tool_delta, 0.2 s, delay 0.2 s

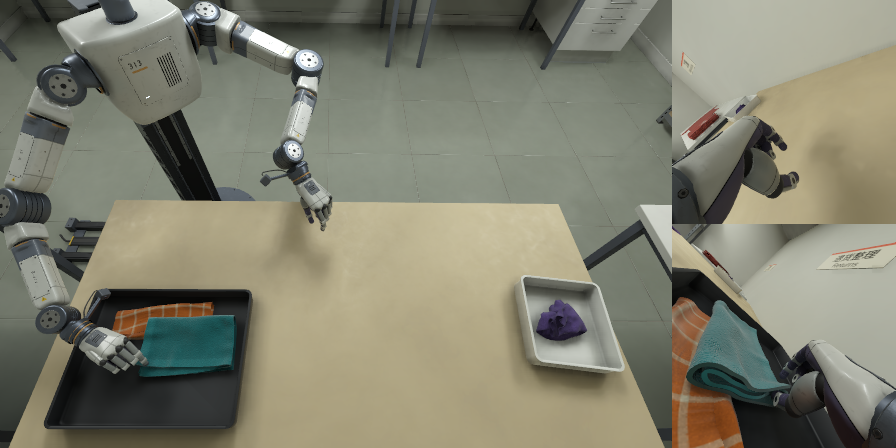R -491 948 179, 52 77 -37, 76 -62 -22, 10, tips 15 29 124, 15 64 125, 6 44 74, -10 40 66, -21 39 60. L -43 881 566, 11 95 -28, -68 28 68, 22, tips 15 -21 124, 15 -73 125, 7 -43 74, -10 -40 66, -21 -39 60. Base. Camera 992, 1 84 54, 100 -2 0

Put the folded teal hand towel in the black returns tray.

R499498497500500500499t500500500i500500500m500500500r500500499l501500500 L500500500500500500501t500500500i500500500m500500500r500500500l500500500 B500500500
